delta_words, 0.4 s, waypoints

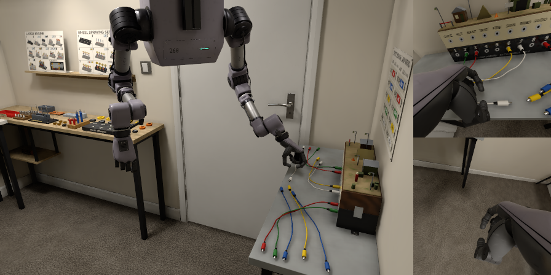R -319 510 1042, -23 87 43, 35 49 -80, 10, tips 15 29 108, 22 64 109, 5 44 74, -11 40 66, -27 38 60. L 373 608 1186, -13 92 -38, -99 -11 10, 10, tips 15 -29 108, 22 -64 109, 5 -43 74, -11 -40 66, -27 -38 60. Base. Camera 646, -1 35 94, 100 3 0

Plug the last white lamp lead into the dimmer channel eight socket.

R right 0 open 1t500500500i500500500m500500500r500500500l500500500 L left 14 down 44 near 25 tipnear 1 cw 1 open 1t500500500i500500500m500500499r500500500l500500500
